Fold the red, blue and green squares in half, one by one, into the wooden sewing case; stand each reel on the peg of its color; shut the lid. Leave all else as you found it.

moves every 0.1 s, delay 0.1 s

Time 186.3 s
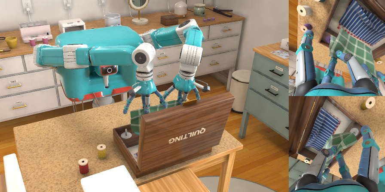C530 R501652483502600497472504596000t500493626i578500621m500506627r422500621e436611513 L536652501490597520520522404000t500506625i576500622m500493628r425500622e549604561

R496499496i506500497m500488495r494500496
R496500496t500509496i505500497r494500497e493495496
R496500496r495500497
R495499496t500508496i503500498m500489495
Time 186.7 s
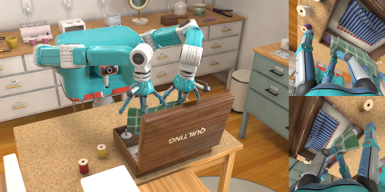C530 R499652482502600497472504596000t500493626i585500617m500506628r414500616e433611511 L536652500490597520520522404000t500506625i576500622m500494628r425500622e549604561

R494499495i503500498r498500498
R503499499 L501500499
Ri502500498
Ri502500498r499500499
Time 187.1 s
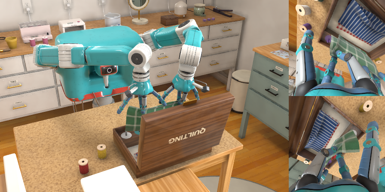C530 R499652482502600497472503596000t500492626i588500615m500506627r412500615e432610510 L536652500490597520520522404000t500506625i576500622m500494628r425500622e549604561

Ri501500499 L502499499
hold
Rr499500500
hold
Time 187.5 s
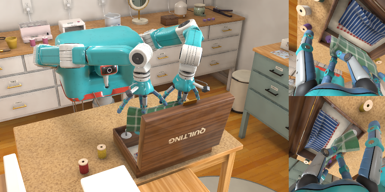C530 R499652482502600497472504596000t500492626i589500614m500506627r411500614e433610511 L536652500490597520520522404000t500506625i576500622m500494628r425500622e549604561

hold
hold
R502499499t500510495m500487494r499500499
R502499500t500514493i499500501m500480490r500500499
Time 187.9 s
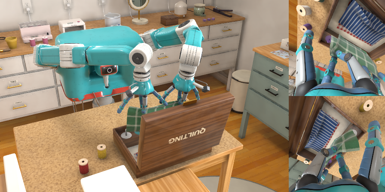C530 R499652482502600497472504596000t500492626i589500614m500506627r410500614e433610511 L536652500490597520520522404000t500506625i576500622m500494628r425500622e549604561

Rt500518490i495500503m500473485r503500502
Rt500519489i494500504m500472484r506500504
Ri494500504
Ri494500503r506500504
